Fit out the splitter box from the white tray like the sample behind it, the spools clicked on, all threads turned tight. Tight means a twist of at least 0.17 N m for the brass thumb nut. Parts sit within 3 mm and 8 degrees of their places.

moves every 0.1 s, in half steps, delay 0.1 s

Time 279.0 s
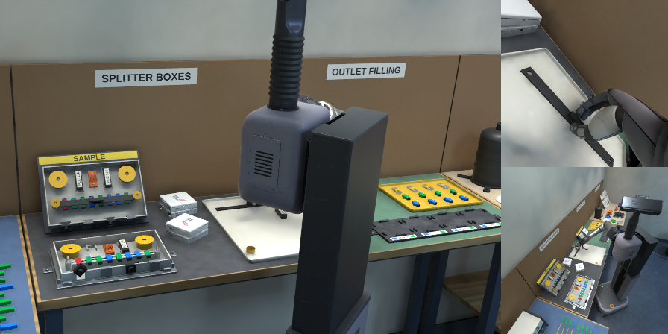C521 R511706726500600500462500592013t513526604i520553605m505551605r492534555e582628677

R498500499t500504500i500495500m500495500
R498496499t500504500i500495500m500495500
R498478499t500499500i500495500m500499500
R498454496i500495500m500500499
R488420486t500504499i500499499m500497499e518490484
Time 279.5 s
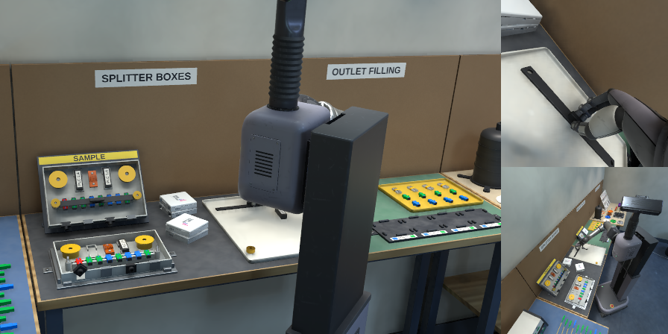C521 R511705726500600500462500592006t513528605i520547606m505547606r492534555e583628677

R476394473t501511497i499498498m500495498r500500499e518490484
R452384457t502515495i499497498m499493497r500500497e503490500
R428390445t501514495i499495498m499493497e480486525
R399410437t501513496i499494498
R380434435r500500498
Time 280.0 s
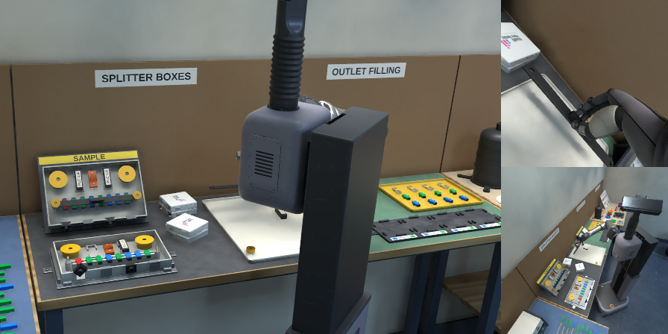C521 R502683719500600500462500592003t513530604i520546605m505546605r492534553e582625679

R374462427t501512496r500500498
R376480421r500500498
R382492411
R388496400500502500500r500500498
R398498388e316414535
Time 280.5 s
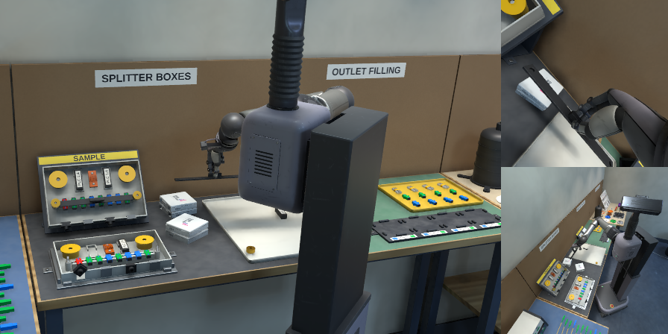C521 R476676703500600500462500592003t513530604i520546605m505546606r492534550e552606698

R405500375e319438512
R416500364m500493496r500501498e327460492
R427498357e331474475
R442498351e340486460
R450498348e349496449
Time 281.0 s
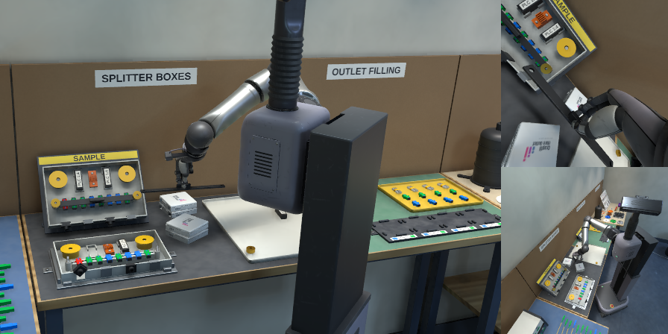C521 R458676676500600500463500593003t513530604i520546605m506545605r492535548e514597696

R446500352t500512496r500501499e354506432
R434498358e363512421
R420500367e372518408
R409500371e385524403
R403504374
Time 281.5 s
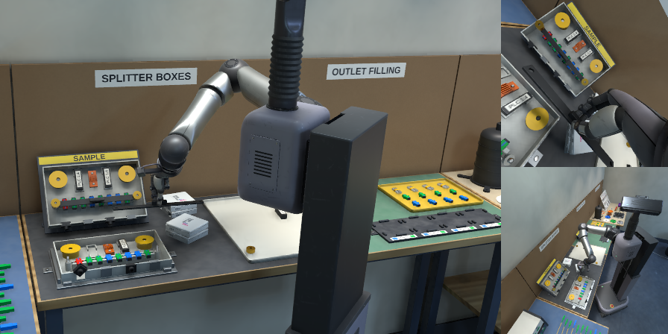C521 R445676649500600500463500593003t513530604i520546605m506545605r492536547e490598684

R405514378
R417540393
R432562412
R455570444
R477564471
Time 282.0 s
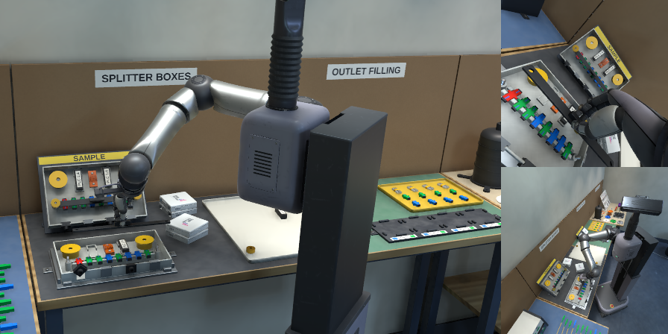C521 R425684624501600500463500593003t513530604i520546605m506545605r492536547e469609659

R492546491
R500526497
R500512500
hold
hold
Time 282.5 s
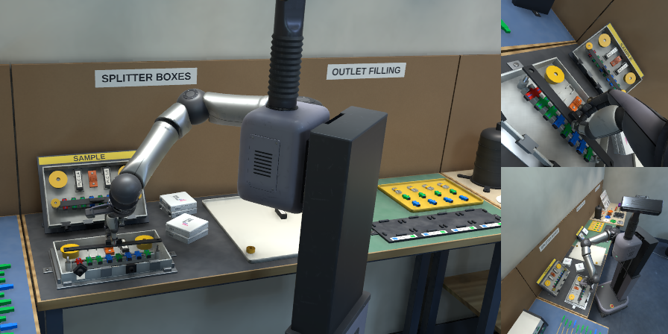C521 R423692622500600500462500593003t513530604i520546605m506545605r492536547e468613656

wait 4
R503500500
R504500501
hold
R503498500
hold
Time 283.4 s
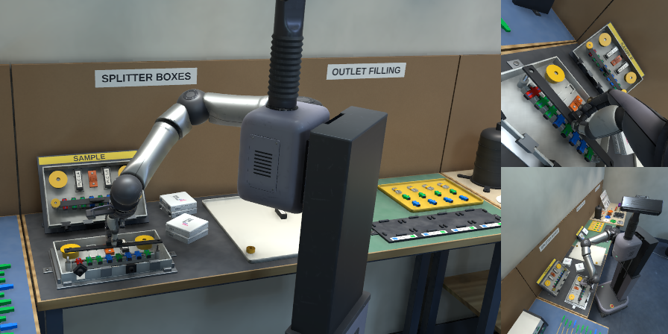C521 R424692622500600500462500593003t513530604i520546605m506545605r492536547e469613656

hold
R498504499503500500500
R498508499506498502500
R498514499507498501500
R498514499509496502500
R499510502
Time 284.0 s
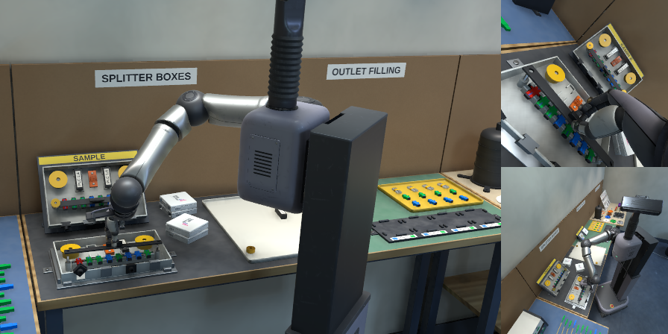C521 R423693622500600503462497592003t513530604i520546605m506545605r492536547e468614654

R502506501
R502504501
R500502500
R497500498
R498500496
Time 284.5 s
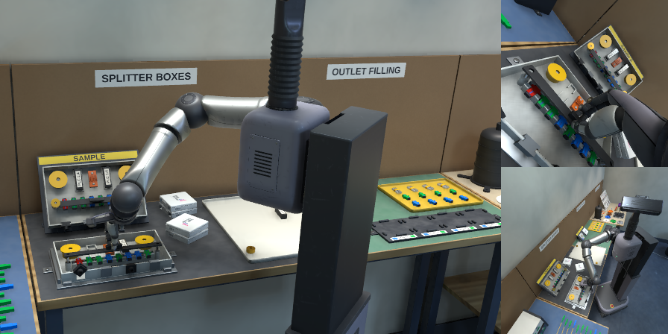C521 R423695623499600505461495592003t513530604i520546605m506545605r492536547e468614654

R501500496
R504500495
R506500499
R504500501
R500500503
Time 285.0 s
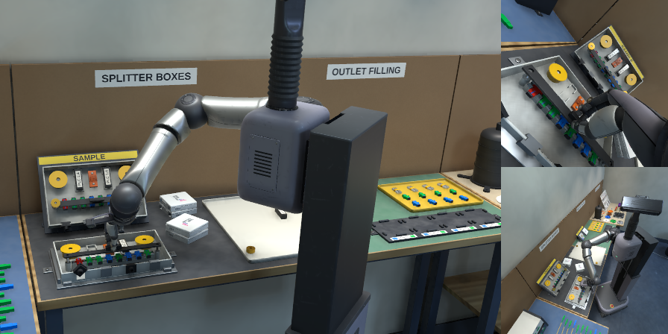C521 R423695622499600505461495592003t513530604i520546605m506545605r492536547e468614653

R498500503
R497500500
R498500496
hold
R504500495
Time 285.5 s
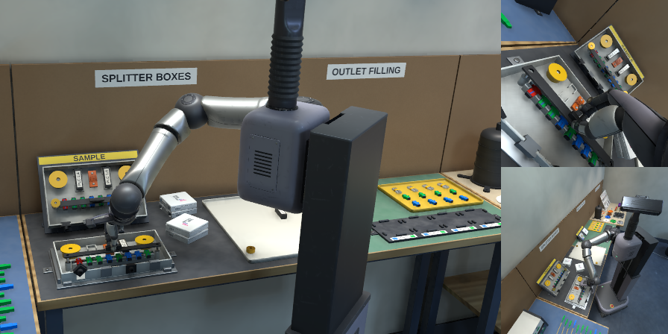C521 R423695622499600505461495592003t513530604i520546605m506545605r492536547e468615653

R504500498
R503502500
hold
hold
R500500500
